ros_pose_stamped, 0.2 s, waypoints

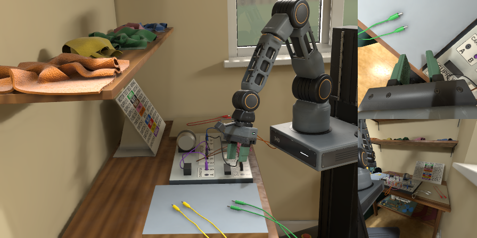R 455 128 147, 28 17 -94, 47 -88 -2, 34. Base. Camera 1025 1191 676, -32 -90 -31, -93 35 -6
pose: {position: {x: 0.4552, y: 0.1281, z: 0.1474}, orientation: {x: -0.958, y: -0.235, z: -0.159, w: 0.048}}
gripper: {position: 0.0337}
base: {forward: 0.0000, left: 0.0000, turn_left: 0.000}

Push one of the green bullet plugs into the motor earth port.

pose: {position: {x: 0.4684, y: 0.1459, z: 0.1356}, orientation: {x: -0.959, y: -0.117, z: -0.255, w: 0.046}}
base: {forward: 0.0000, left: 0.0000, turn_left: -0.001}
